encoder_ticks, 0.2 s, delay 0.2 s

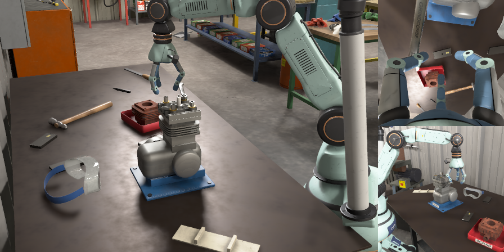R joints -1 18 71 0 81 -17, 521 8 247, 0 0 -100, 95 31 0, 62, tips 0 -37 146, 34 20 147, -34 20 147. Torso joints 207. Base. Camera -22 1242 711, 32 -86 -41, -94 -34 0
2038,2251,2851,2048,2972,1850,62,0,-37,146,34,20,147,-34,20,147,207,0,0,2048

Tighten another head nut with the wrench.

2103,2113,3058,2059,2903,2203,66,0,-43,146,34,20,147,-34,20,147,207,0,0,2048
